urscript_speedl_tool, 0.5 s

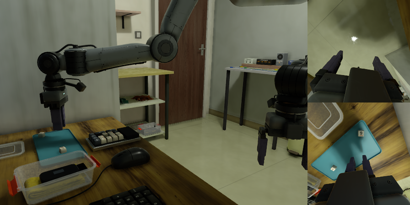R -322 257 728, 0 100 0, -9 0 100, 24. L 329 288 527, 0 100 0, -97 0 23, 94. Base. Camera 308, 0 24 97, 100 1 0

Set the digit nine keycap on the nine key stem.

speedl(in_tool([0.130, 0.034, 0.004, 0.00, -0.01, 0.30]), a=5) # right
rq_move(190) # right
speedl(in_tool([0.000, 0.000, 0.000, 0.00, 0.00, 0.00]), a=5) # left
rq_move(0) # left
set_base([0.000, 0.000, 0.000])
